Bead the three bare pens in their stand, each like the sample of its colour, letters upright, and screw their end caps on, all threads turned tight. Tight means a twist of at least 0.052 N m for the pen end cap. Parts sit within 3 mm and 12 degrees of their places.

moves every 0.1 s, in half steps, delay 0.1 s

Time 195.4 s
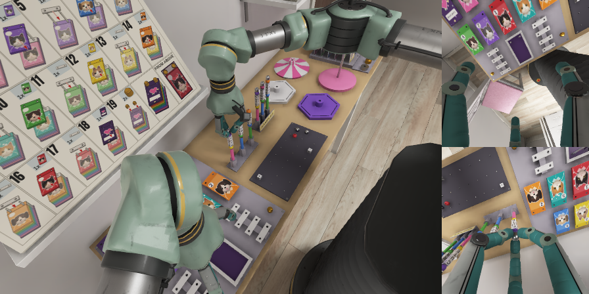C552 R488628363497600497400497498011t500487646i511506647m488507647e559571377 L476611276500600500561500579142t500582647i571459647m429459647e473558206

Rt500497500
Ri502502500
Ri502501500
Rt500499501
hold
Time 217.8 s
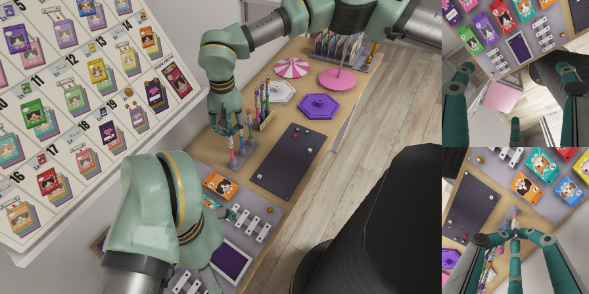C552 R488629363498600496416500554008t500488646i511506646m490506646e559558374 L476612276500600500561500579142t500582647i571459647m429459647e473558206

R504496501497624497500
R504496501495642496500
R504496501494648495500e499516502
R503496500494650495500
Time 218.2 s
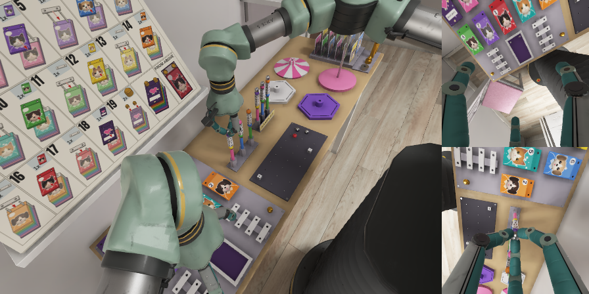C552 R488629363497600497454502589008t500488646i511506646m490506646e559558375 L476611276500600500561500579142t500582647i571459647m429459647e473558206

R503496500495650496500
R504498498497650495500
R504498498497650495500
R504498498497652495500
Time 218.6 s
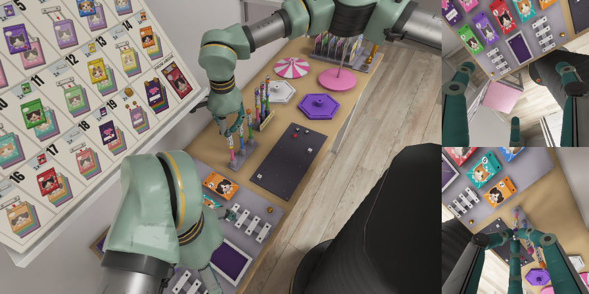C552 R487629363497600496532504595008t500488646i511506646m490506646e559560375 L476611276500600500561500579142t500582647i571459647m429459647e473558206

R503496500495652496500
R504496501495652496500
R504496501495652496500
R504496501494652495500
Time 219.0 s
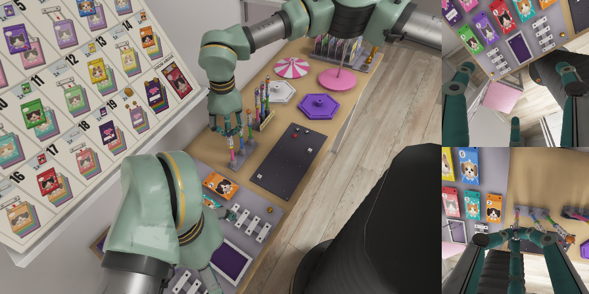C552 R487629363497600497591504542008t500488646i511506646m490506646e559561376 L476612276500600500561500579142t500582647i571459647m429459647e473558206

R506498500494652495500
R504498501495650493500
R504498498497650495500
R503496500497650495500e493520496
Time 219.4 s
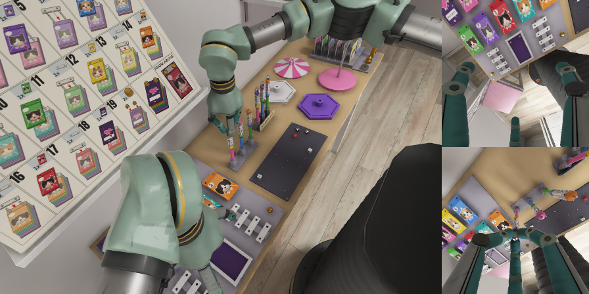C552 R488629363497600496593501464008t500488646i511506646m490506646e559562376 L476612276500600500561500579142t500582647i571459647m429459647e473558206

R503496500497652495500
R504496501495652496500
R504498501494652495500
R506498500495652496500
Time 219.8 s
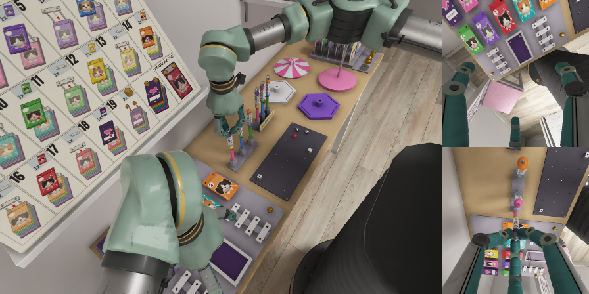C552 R487629363497600497538498408008t500488646i511506646m490506646e559565377 L476611276500600500561500579142t500582647i571459647m429459647e473558206

R504496498494650495500
R504496498497650495500
R503496500495650493500
R503496500495644496500
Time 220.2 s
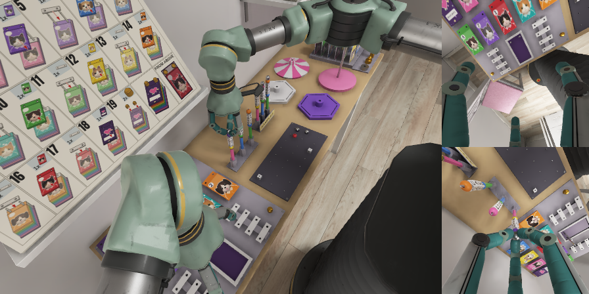C552 R488629363497600497460496408008t500488646i511506646m490506646e559567377 L476612276500600500561500579142t500582647i571459647m429459647e473558206

R503498500497608497500t500508496i489497494
Rt500505497i491500497m505494497
Ri491501497m504493497
Ri491502497m504492497
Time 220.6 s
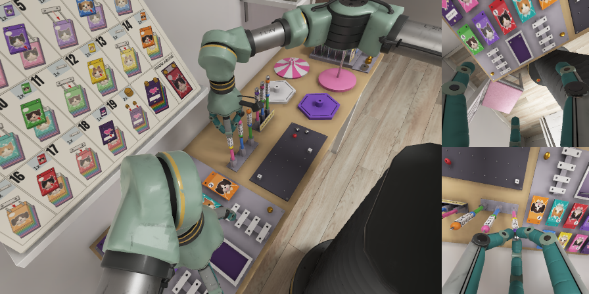C552 R487629363497600497414496450008t500489646i512504646m491509646e559569377 L476612276500600500561500579142t500582647i571459647m429459647e473558206

Ri490501496m504491496
Rt500506497i489501495m506490495
Rt500505498i492499497m505493496
Rt500502499i497500499m502498499
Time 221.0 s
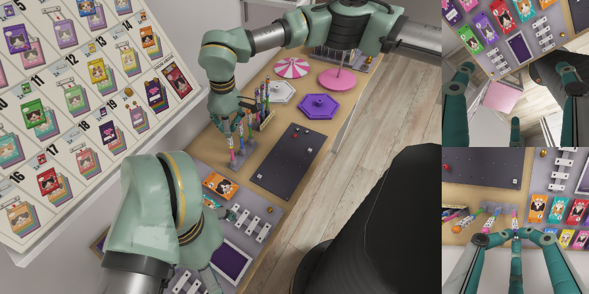C552 R487629363497600497412496453008t500488646i511505646m490508646e559569377 L476611276500600500561500579142t500582647i571459647m429459647e473558206

Rt500499500i501500500m500501500
Rt500498500i502501500m498501500
Rt500497500i503502500m497501500
Rt500497500m497501500
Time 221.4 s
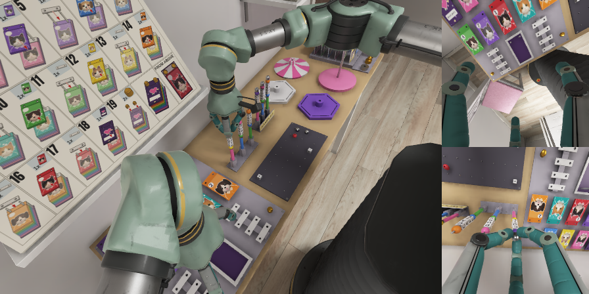C552 R488629363497600497412496453011t500487646i513504646m489509647e559569377 L476611276500600500561500579142t500582647i571459647m429459647e473558206

Ri502502500
Ri501502500m498500500
R506496500500496500500t500499500i501502500
R506496500500472500500t500499500i500502500m498499500
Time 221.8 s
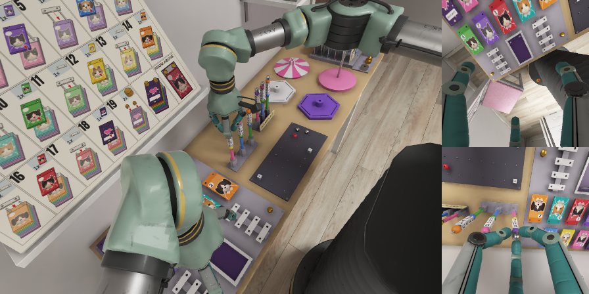C552 R487629363497600497412496453017t500484646i515507646m486510647e559569377 L476612276500600500561500579142t500582647i571459647m429459647e473558206

R504496498502444501500
R503498500502422504500t500499500
R503498500502414504500
R504498501502434504500
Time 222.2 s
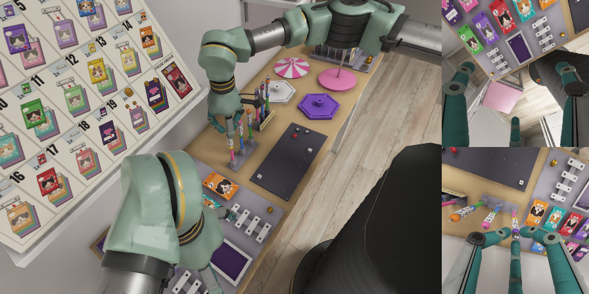C552 R488629363497600496428496430019t500483646i515508646m485509647e559568377 L476612276500600500561500579142t500582647i571459647m429459647e473558206

hold
hold
hold
hold
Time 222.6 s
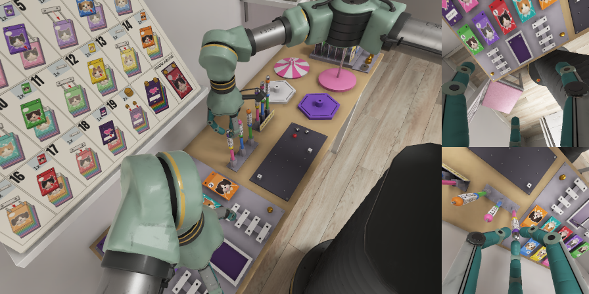C552 R488629363497600496446495416019t500483646i515508646m485509647e560567377 L476611276500600500561500579142t500582647i571459647m429459647e473558206

hold
Rt500503501i497499501m504498500
Rt500504501i496498501m504497500
Rt500504500i496498500m504497500
Rt500506500i495497500m505497500
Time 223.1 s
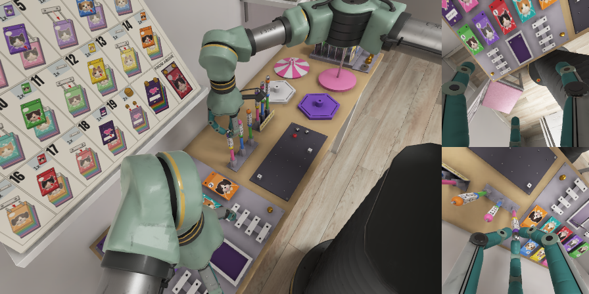C552 R488629363497600496446495416013t500485647i513507647m488507647e560567377 L476612276500600500561500579142t500582647i571459647m429459647e473558206

Rt500506500i495497500m505497500
Rt500503499i496497498m504498498
R503498500t500507495i489494493m511494493
Rt500512492i483490488m517490488
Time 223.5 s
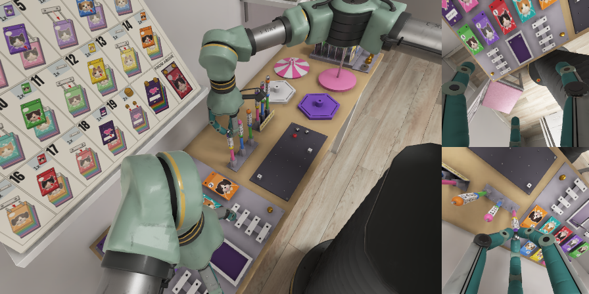C552 R488629363497600496446495416009t500488648i511506648m489507648e560567377 L476611276500600500561500579142t500582647i571459647m429459647e473558206

R503498500500502500500t500513492i482490488m517490488
R503496500500514500500i483491489
R504496498500528497500
R504496498500540497500
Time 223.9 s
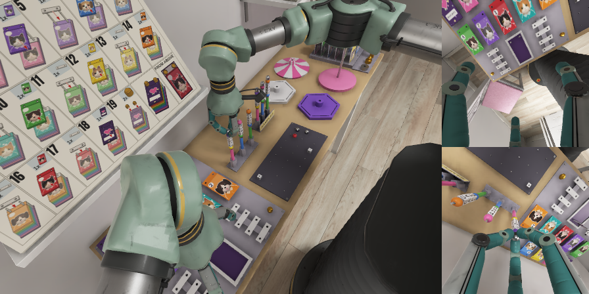C552 R488629363497600496443495418007t500489646i510505647m490506646e559567377 L476612276500600500561500579142t500582647i571459647m429459647e473558206

R504496498498546499500t500512494
R503498500498548499500
R504498501498548499500
R504496501498548499500i483494490
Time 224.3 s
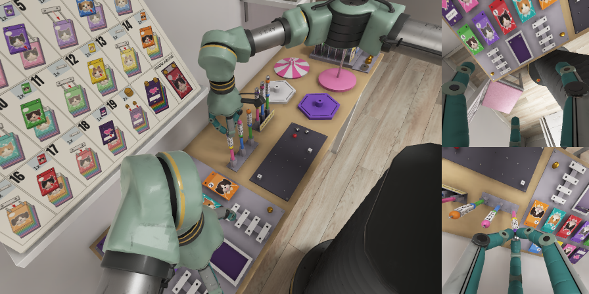C552 R488629363497600497425496434007t500489646i511504646m490507646e559568377 L476612276500600500561500579142t500582647i571459647m429459647e473558206

R503496500498548499500
R503496500498548499500i481495490m515488490
R503496500498548499500
R504496498498548499500
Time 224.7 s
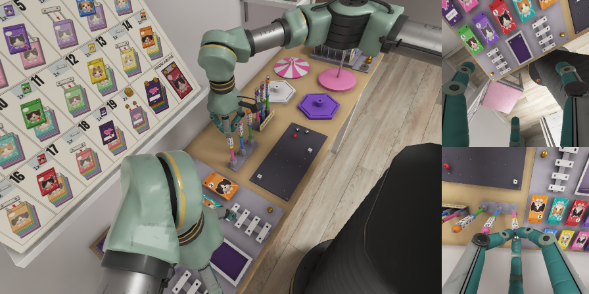C552 R487629363497600497411496455007t500489646i511503646m491508646e559569377 L476612276500600500561500579142t500582647i571459647m429459647e473558206

R504498498498548499500i481497489m514487489
R503498500498548499500
R503498500498546499500
R503496500500534500500i480498490m513485490
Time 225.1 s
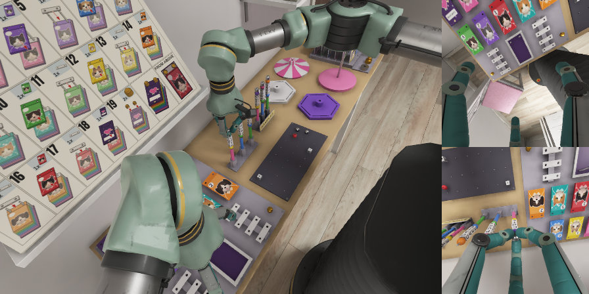C552 R487629363497600496402497479007t500489646i511503646m491508646e559569377 L476611276500600500561500579142t500582647i571459647m429459647e473558206

R504496501500520500500
hold
R504498501
hold
